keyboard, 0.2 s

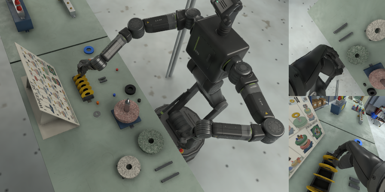R -244 1360 1066, -30 94 -16, -47 0 88, 7, tips 15 36 125, 24 59 125, 6 57 126, -10 40 66, -22 39 60. L 320 1247 605, -43 65 62, -32 -76 57, 43, tips 15 -18 125, 21 -76 125, 4 -76 125, -12 -77 122, -28 -79 109. Base. Camera 2294, 9 82 56, 99 -11 0

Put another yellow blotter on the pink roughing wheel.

R> x7 thumb 0 4 0 index 0 -4 0 middle 0 -5 0
